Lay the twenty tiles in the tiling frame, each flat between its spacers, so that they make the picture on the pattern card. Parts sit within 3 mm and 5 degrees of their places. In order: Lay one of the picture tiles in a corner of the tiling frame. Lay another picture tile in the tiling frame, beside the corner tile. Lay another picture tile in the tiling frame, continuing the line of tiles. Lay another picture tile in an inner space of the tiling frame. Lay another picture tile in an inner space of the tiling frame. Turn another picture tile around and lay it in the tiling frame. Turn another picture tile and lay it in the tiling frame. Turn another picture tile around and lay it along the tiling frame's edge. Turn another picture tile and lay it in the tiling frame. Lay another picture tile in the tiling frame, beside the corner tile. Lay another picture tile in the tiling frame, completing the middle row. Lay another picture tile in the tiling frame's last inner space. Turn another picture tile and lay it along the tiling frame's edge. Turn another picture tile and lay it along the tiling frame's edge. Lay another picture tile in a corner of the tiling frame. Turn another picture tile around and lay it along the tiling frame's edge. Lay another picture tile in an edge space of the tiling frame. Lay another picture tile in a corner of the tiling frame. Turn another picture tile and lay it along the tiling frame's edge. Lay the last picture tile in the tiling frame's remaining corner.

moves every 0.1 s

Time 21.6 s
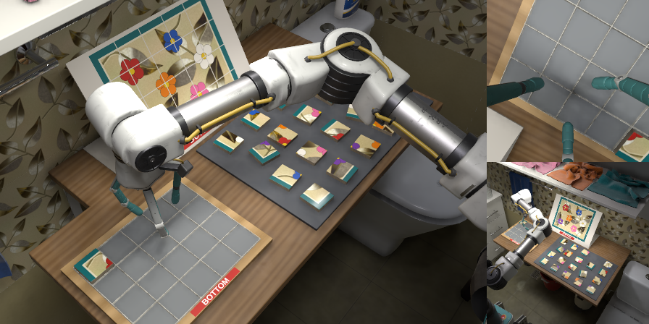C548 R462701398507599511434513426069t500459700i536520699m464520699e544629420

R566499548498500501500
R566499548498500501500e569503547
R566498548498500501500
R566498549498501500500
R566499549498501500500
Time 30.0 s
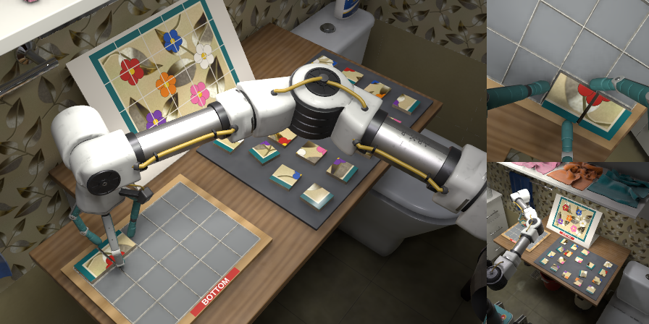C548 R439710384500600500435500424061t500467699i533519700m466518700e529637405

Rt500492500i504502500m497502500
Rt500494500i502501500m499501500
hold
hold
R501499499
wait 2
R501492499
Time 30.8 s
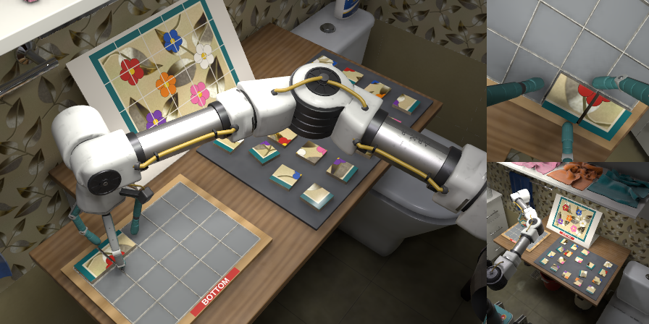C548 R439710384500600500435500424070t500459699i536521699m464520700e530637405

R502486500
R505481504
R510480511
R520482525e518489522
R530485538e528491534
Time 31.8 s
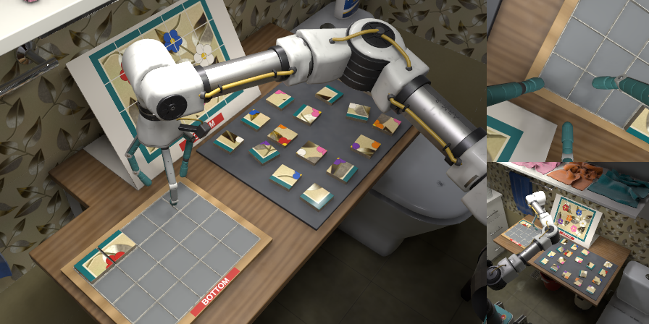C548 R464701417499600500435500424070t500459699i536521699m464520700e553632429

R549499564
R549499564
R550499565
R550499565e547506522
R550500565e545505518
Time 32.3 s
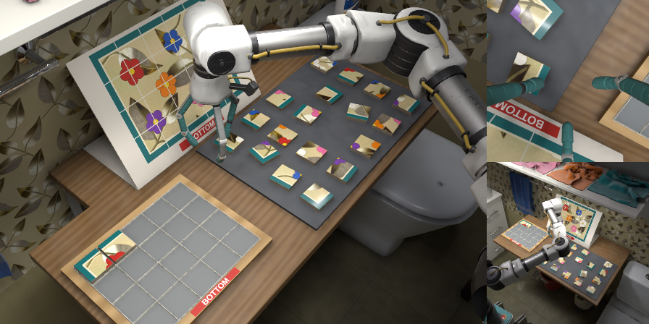C548 R486701445500600500436500423070t500459699i536521699m464520700e576634442

R549500565e543506515
R549502564e540510513
R544504558500499500500e535509510
R537505549
R528504535
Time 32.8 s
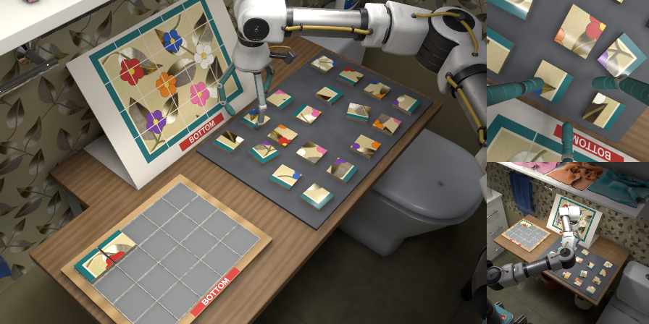C548 R505703471499600499436499423070t500459699i536521699m464520700e593637447

R519505523
R509504511
R504501504
hold
hold
R500498498
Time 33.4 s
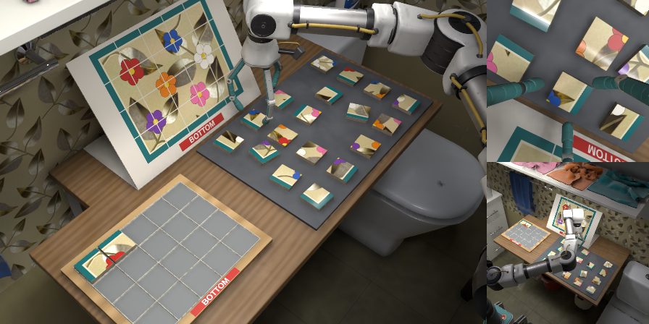C548 R509704476500600500436500423070t500459699i536521699m464520700e597638448

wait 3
R500498498
hold
hold
R497501498
R495504497501500500500
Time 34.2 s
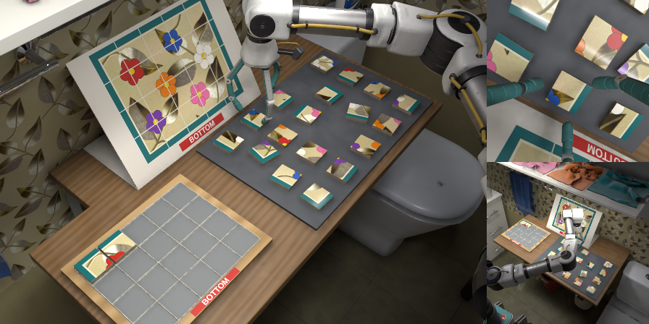C548 R508705475500600500436500423070t500459699i536521699m464520700e596638448

R495509497
R498512497
R500514498
R501513498
R501509499
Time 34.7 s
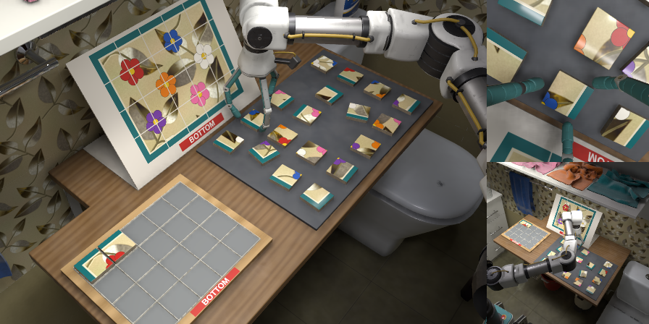C548 R507710475500600501436500423070t500459699i536521699m464520700e596640448

R500505499t500503500i498499500m503499500
Rt500505500i496498500m505498500
R500501498t500505500i496498500m505498500
R501500498t500505500i496497500m505497500
Rt500505500i496497500m505497500
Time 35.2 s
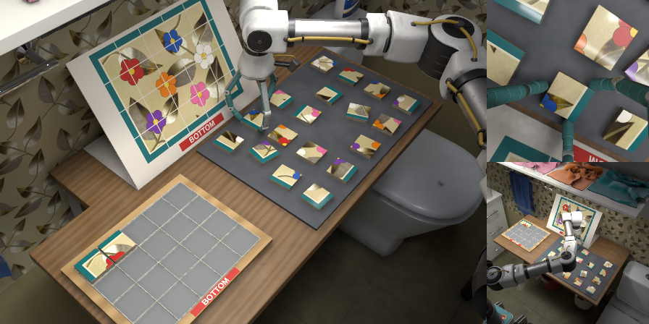C548 R507712475500600501436500423058t500466700i532518700m469518700e596641448

Rt500505500i496498500m501500500
Rt500501500i500501500
Rt500503499i495497499m507496498
hold
Ri494497499
R500497498500501500500m506497499
R498491495500503500500
R494482490499507500500
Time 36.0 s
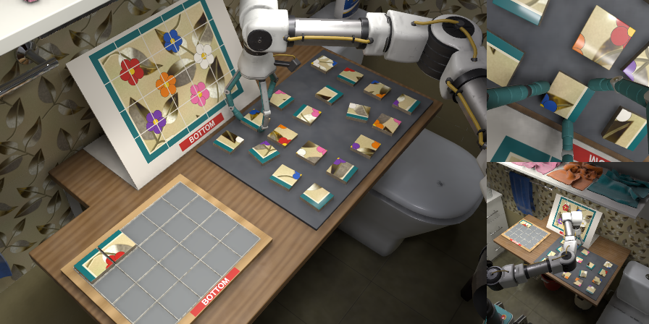C548 R507711475500600500435500424056t500468699i531518700m470517699e596641448

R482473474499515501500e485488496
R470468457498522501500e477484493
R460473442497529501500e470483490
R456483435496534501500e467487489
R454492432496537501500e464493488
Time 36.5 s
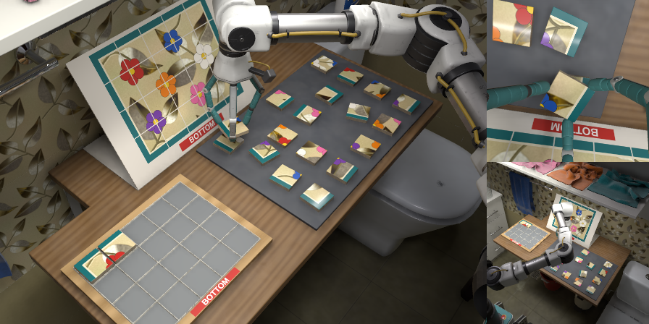C548 R494701457498600497414497449056t500468699i531518700m470517699e586634445

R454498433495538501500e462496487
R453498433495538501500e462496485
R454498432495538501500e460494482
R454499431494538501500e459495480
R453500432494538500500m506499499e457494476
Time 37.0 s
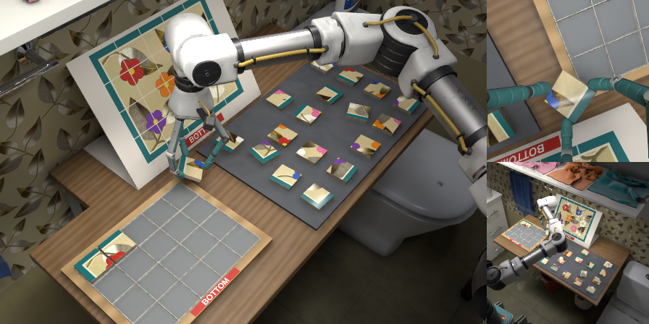C548 R470701425494600492401495510054t500470699i532517700m470515699e569631438

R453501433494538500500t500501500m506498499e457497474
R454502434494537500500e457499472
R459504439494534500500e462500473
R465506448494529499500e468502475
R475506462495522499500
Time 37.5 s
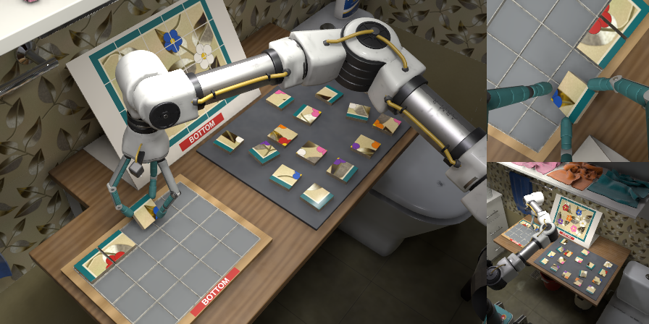C548 R452703400491599488418499557053t500471699i532517700m470515699e551630426

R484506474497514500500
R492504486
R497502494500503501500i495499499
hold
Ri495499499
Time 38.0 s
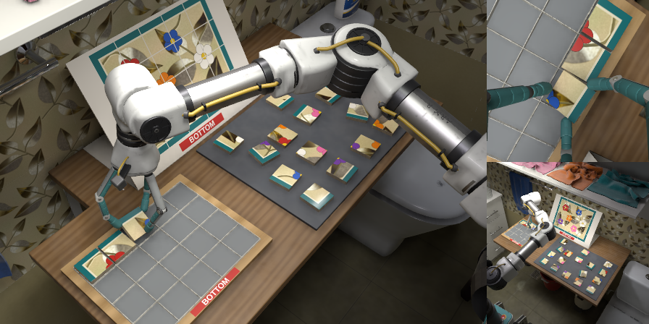C548 R448705395489599487424500565053t500471699i532516699m470515699e547630423

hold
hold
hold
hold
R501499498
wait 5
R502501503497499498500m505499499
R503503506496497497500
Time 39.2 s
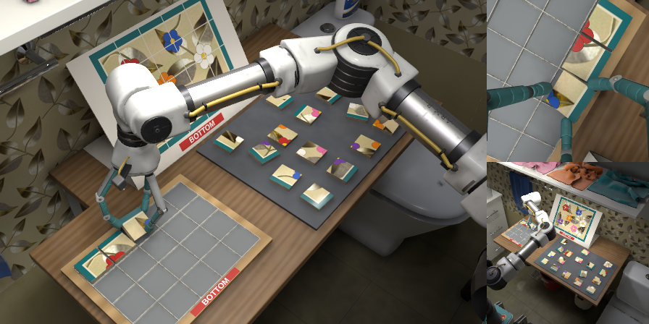C548 R448705395489599487424500565053t500471699i532516699m470515699e547631423

R503507506496498497500
R502509503i495499499
R501510500
R501509499
R501507499m504500500
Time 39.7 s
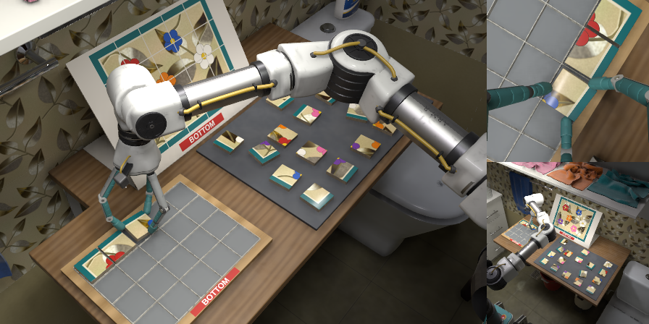C548 R449709397492598482423505563053t500471699i533517699m472514699e546634423

Rt500499500
R500500499t500497500i500501500m498502500
R500499499t500492501i504503501m493504501
R500498498t500490501i506505501m490506501
Ri507505501m490506501
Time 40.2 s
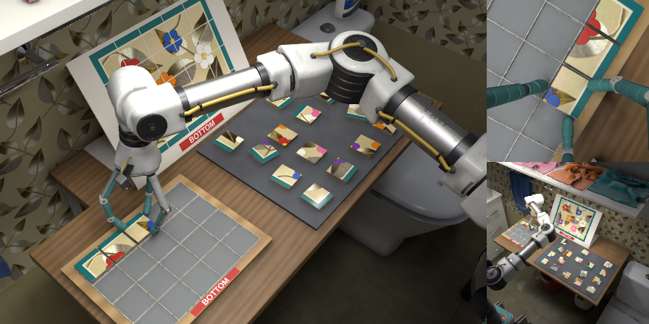C548 R449709397492598483423505563059t500463700i532518699m472516699e546634424

Rt500496500m491506501
Ri501501500m492505501
Rm493505501
Rm493504501
R501497500m493504501
R501490500
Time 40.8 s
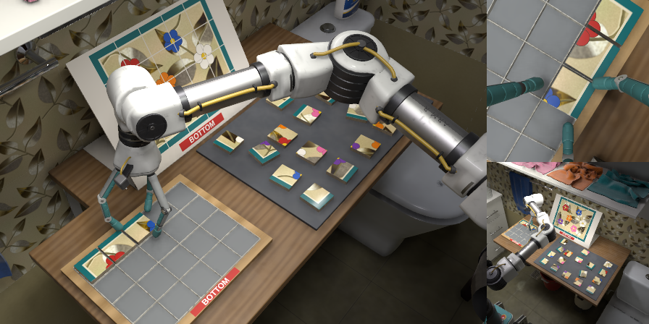C548 R449708397493598483423505563071t500459700i536521700m463521699e546634423

R503485502
R508482505e507492504
R519483513m503498500e517491512
R533486524501499500500m505497500e530492522
R546489535502499499500e541494529
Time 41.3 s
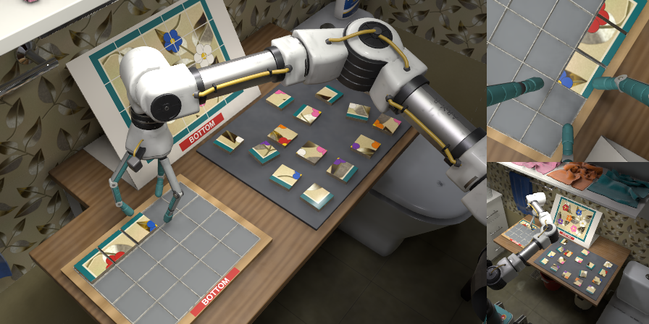C548 R457702403492598483422505563071t500459700i536521700m463521700e552631427

R557492544502500499500e551495533
R563495548502500499500
R565497550503500499500
R566499550503500498500
R565499550503500498500e560505522
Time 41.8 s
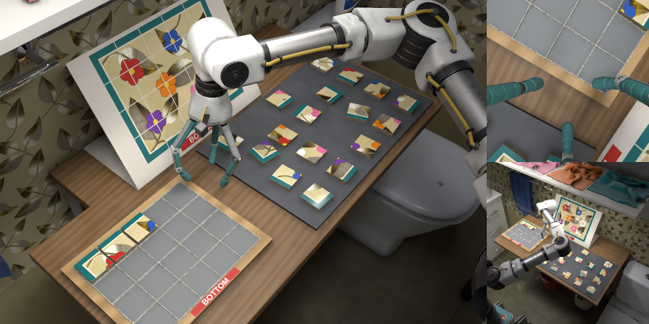C548 R484701424493599487422503563070t500459700i536521700m464521700e578630441

R565499550502500498500e561506518
R565498550502500498500e560506514
R566498550503500498500
R565499550503500498500
R565499550503500498500
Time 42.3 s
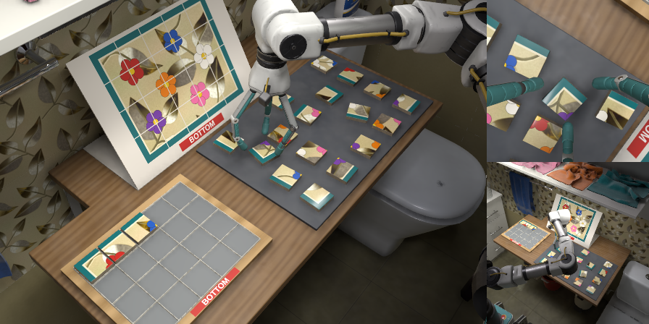C548 R513701447495599490423502563070t500459700i536521700m464521700e606633447

R565499551503500498500
R565498550e552514498
R566498550503499498500e549513496
R565498550503500498500e546514494
R565499550503500498500e542515493
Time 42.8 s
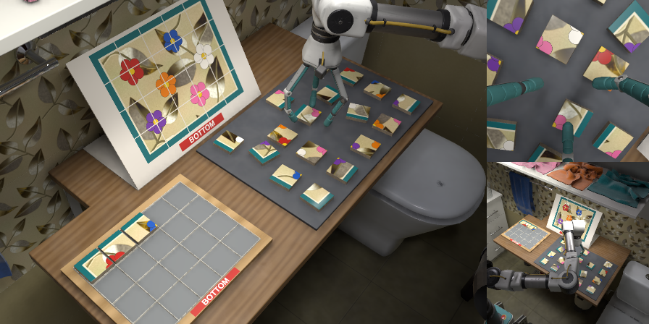C548 R542701470497600494422501563070t500459700i536521700m464521700e630640447

R565500551503500498500
R566500550503500498500
R566500550503500498500
R565501550503500498500
R562503547503500498500
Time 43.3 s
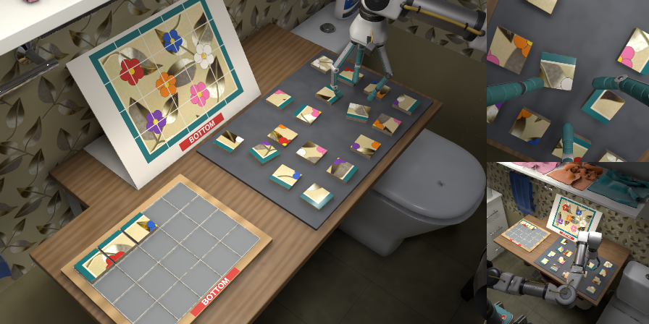C548 R570702492498600497422500563070t500459700i536521700m464521700e645647443

R555504542
R544505533502500499500
R530505523502500499500
R518504512502500499500
R508502505
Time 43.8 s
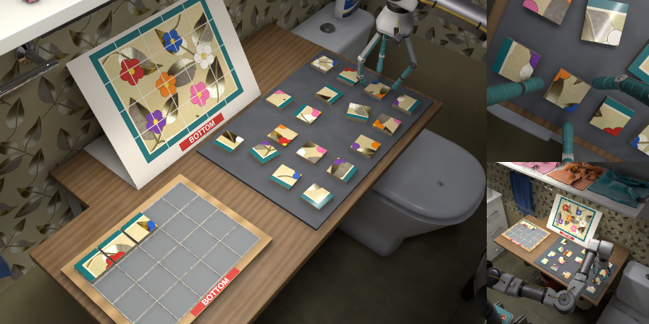C548 R586704504499600499422500563070t500459700i536521700m464521700e651650440

hold
hold
hold
R500506497501502500500
R499513497501503499500
R499516497
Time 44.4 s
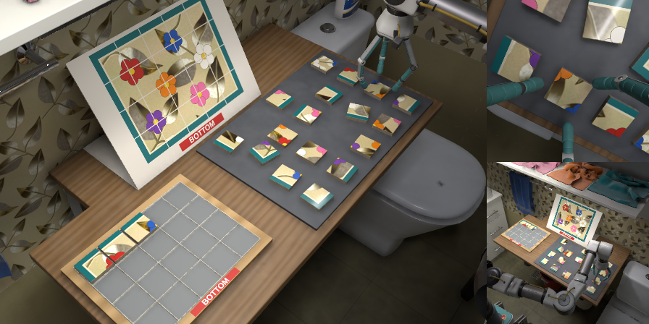C548 R586707504500600500423500564070t500459700i536521700m464521700e651650440

R499514498500502500500
R500509498
R501505498t500503500i498498500m503498500
R501502498t500505500i496497500m505497500
R500501499t500505500i496497500
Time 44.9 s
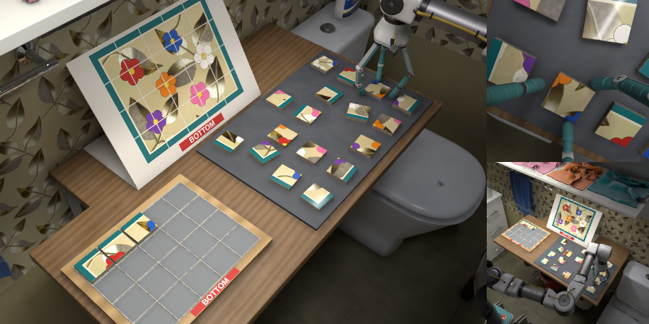C548 R586711504500600500424500565067t500461700i535520700m466520700e652651440

Rt500505500i496497500m505497500
Rt500505500i495497500m505497500
Rt500505500i499500500m501500500
Rt500505500
Rt500502499i497499499m504498498
Rt500503499i493496499m508496498
R499494497t500502499
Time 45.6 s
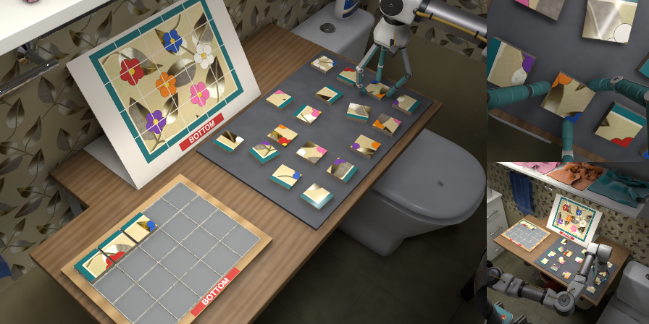C548 R586712505500600500424500565055t500469699i531517700m469517699e652651440

R496487494
R486477484i494498499m506497499
R470469469t500502500
R455470455t500501500
R445478446
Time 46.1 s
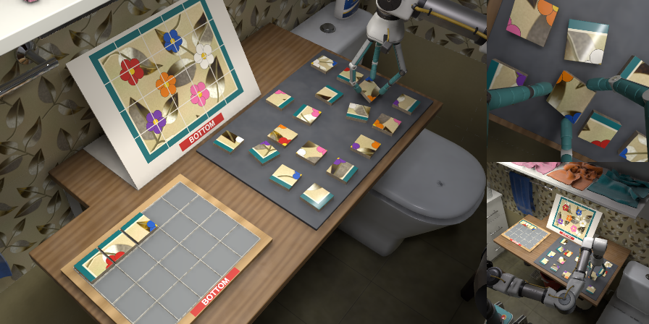C548 R577703496500600501424500566052t500471699i531516700m469515699e650649441

R441488442
R440495441
R440498440
R440498440
R440498440
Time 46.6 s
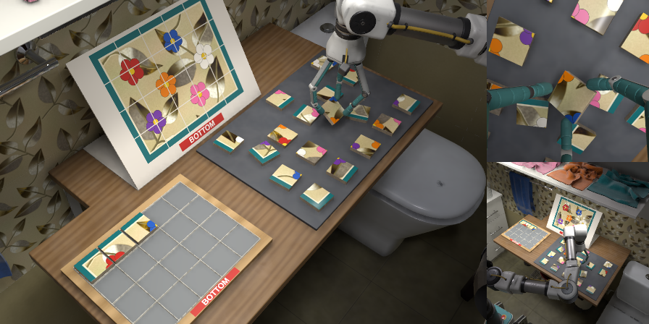C548 R551701472501600501424500565052t500471699i531516700m469515699e637646445

R440499440
R440498440
R440499440
R440498440
R440498441500499501500
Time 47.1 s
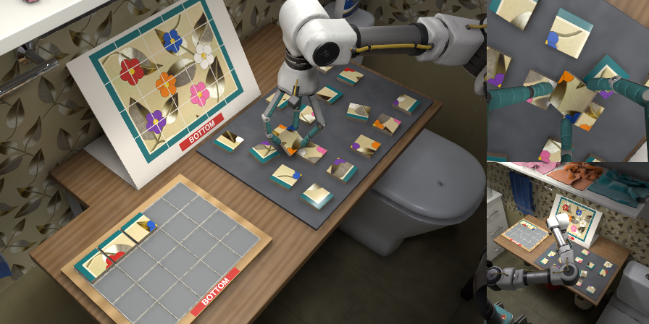C548 R527701449501600501424500565052t500471699i531516700m469515699e614642449

R440499441
R440499441
R440499440
R440499440
R440499440e439451471
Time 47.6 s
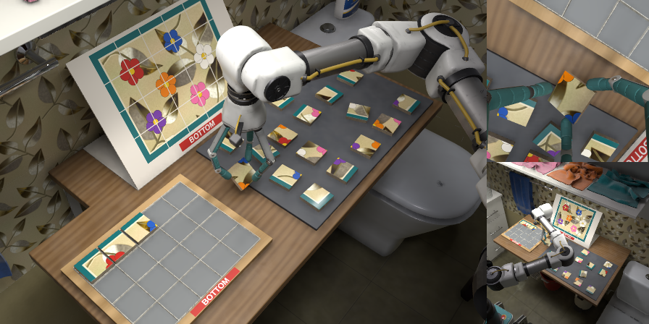C548 R497701422501600501424500565052t500471699i531516700m469515699e585639445

R440499441e439447464
R441498442e441460462
R441501441e437488461
R444503445e442499462
R450504451e448504463
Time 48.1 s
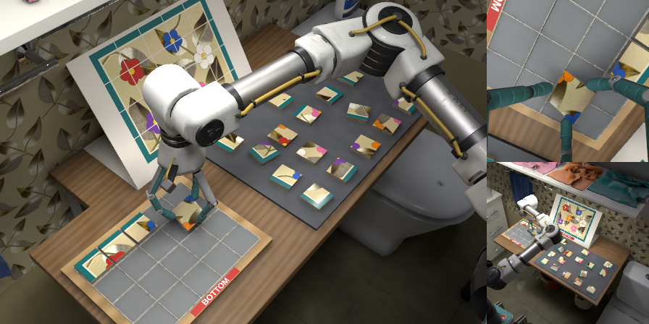C548 R471702397501600501424500565052t500471699i531516700m469515699e556625429

R461505460e460506469
R473507472
R484505483
hold
R498500497
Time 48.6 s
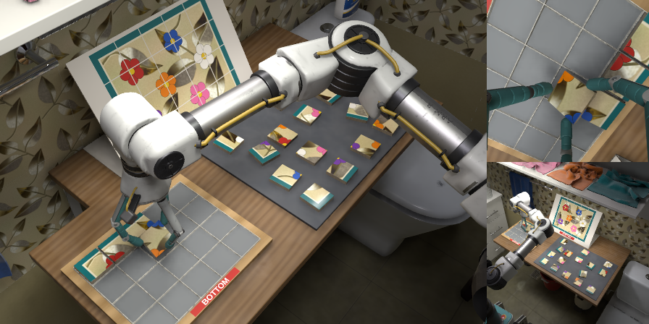C548 R459704386501600501424500565052t500471699i531516700m469515699e544627419

hold
hold
hold
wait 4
R500502499497500497500
R499505501494500493500
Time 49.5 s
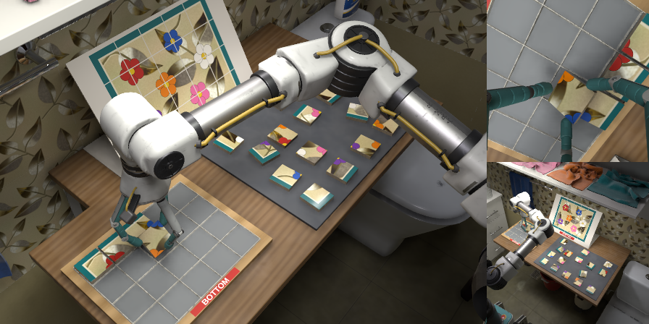C548 R459705386501600500424500565052t500471699i531516700m469515699e544627419

R498508501492500491500
R497509501492500491500
R498508501494500493500
R500507500496500495500
R500505499
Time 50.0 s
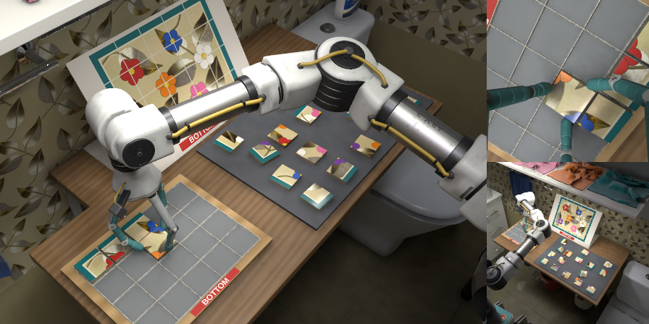C548 R459708386512599489425516564052t500471699i531516700m469515699e539633416

Ri495499499
Rt500497500i497500499m503500499
R501497499t500492501i501503500m499503500
Rt500489501i504505500m495505500
Rt500491500i504504500m495505500
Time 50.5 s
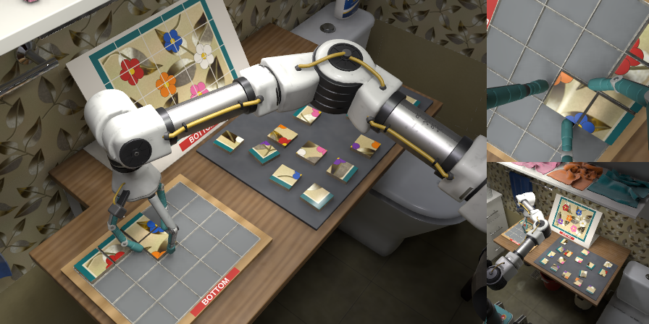C548 R459709386513598489425517564059t500465699i532517700m468517699e539633416

Ri504503500
Ri502501500m499501500
hold
hold
R500492499
R501486499
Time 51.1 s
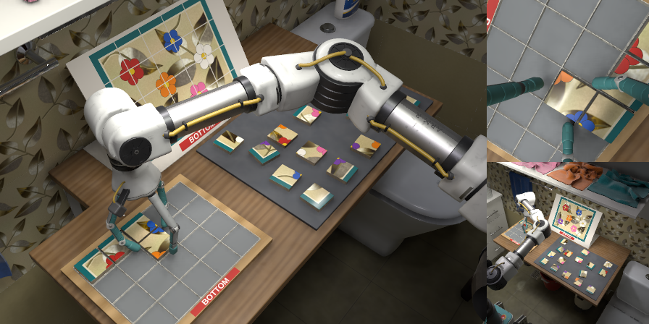C548 R459708386513599489425517564070t500459699i536521699m464521699e539633416

R506482502
R513483507
R527485517501499501500e526490523
R540488526501499502500e537490533
R554491535501499502500e553490542
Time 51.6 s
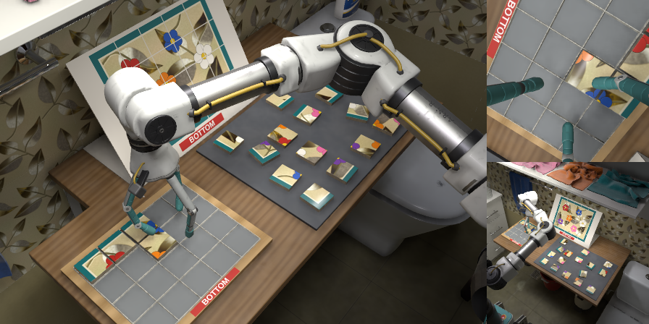C548 R468702393511599490424515563070t500459699i536521699m464521699e547629423

R562494541501499502500
R566496543501499501500
R567498544502499501500
R567499544502498501500e570506533
R567499544502498501500e572506528
